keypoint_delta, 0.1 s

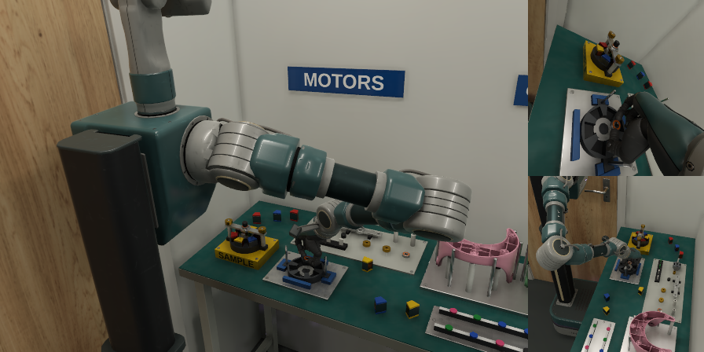R 74 701 993, -2 100 2, -44 -2 90, 8, tips 17 31 107, 18 62 108, 7 45 63, -10 43 56, -22 42 50. Base. Camera 737, -3 41 91, 100 7 0

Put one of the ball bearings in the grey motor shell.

R501513500495500507502500493t500505497i501494497m500499500r500500500l500500500 B500500500
